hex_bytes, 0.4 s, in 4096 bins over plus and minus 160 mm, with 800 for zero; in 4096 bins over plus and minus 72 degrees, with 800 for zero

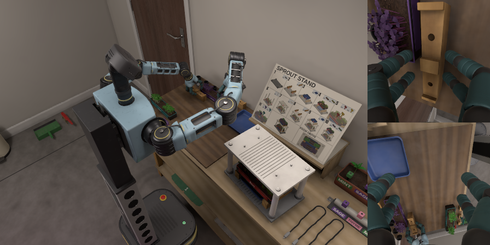R 137 958 1130, -15 98 -8, -84 -17 -52, 91, tips 19 -54 131, 19 53 131, -19 53 132, -19 -54 131. L -33 1189 1520, 30 93 23, -73 37 -57, 43, tips 19 29 131, 19 -30 131, -19 -30 131, -19 30 131. Base. Camera 1254, -7 70 71, 100 10 0

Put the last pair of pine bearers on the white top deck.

7FC8008008008008002E98008008008008008008008008008008008007FD83C8868008008009D1800800800800800800800800800800800800800800800
